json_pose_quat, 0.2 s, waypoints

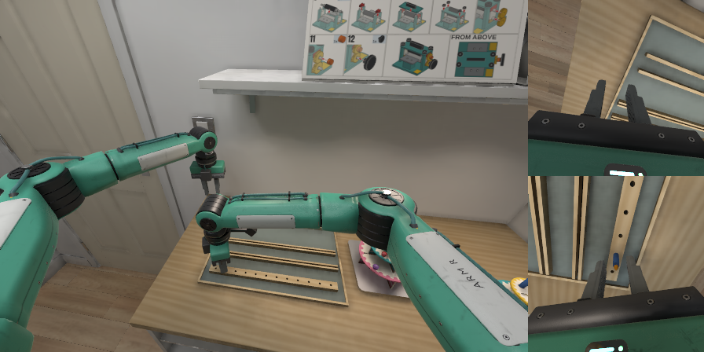R 484 193 55, 0 0 -100, -93 -38 0, 30. L 705 299 147, 0 0 -100, 19 -98 0, 30. Base. Camera 145 16 614, 82 13 -55, 15 -99 0
{"right": {"position": [0.484, 0.193, 0.055], "rotation": [0.000, 0.830, -0.557, -0.002], "gripper": 0.030}, "left": {"position": [0.705, 0.299, 0.147], "rotation": [0.002, 0.996, 0.093, -0.001], "gripper": 0.030}, "base": [0.000, 0.000, 0.000]}

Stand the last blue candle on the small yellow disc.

{"right": {"position": [0.484, 0.193, 0.052]}, "base": [0.000, 0.000, -0.001]}
